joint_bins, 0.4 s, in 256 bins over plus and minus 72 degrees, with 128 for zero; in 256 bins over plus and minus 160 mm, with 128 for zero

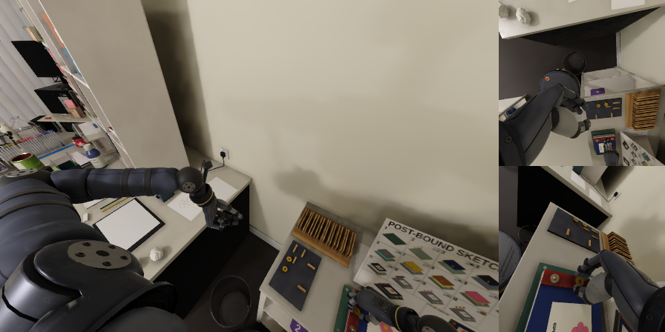R joints 42 58 -88 96 85 -22 -40, 407 -224 63, 0 -1 -100, 43 90 -1, 13, tips 15 33 124, 24 60 126, 6 60 125, -10 43 56, -22 42 51. L joints 30 83 -48 132 83 -59 156, 388 235 305, 33 -81 -49, 19 -45 87, 17, tips 15 -31 125, 24 -62 126, 6 -63 125, -10 -40 66, -21 -39 60. Torso joints 866. Base. Camera 124 42 808, 67 37 -64, 48 -88 0

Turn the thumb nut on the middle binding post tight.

99 128 158 140 49 120 219 0 128 128 128 128 128 128 128 128 128 128 128 128 128 128 128 128 128 128 128 128 128 128 44 128 128 128 128 128 128 128 128 128 128 128 128 128 128 128 128 128 128 128
